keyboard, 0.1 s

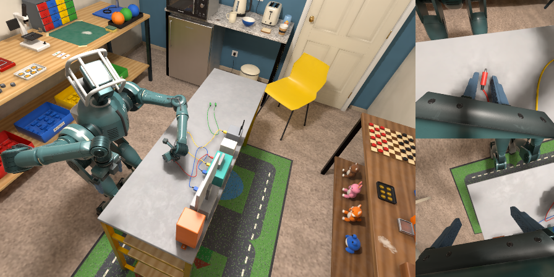R -308 899 585, 0 100 0, 38 0 93, 110. L -114 1145 929, -40 82 41, 72 1 69, 27. Base. Camera 1160, 8 72 69, 99 -11 0

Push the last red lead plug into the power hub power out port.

L> a1 x27
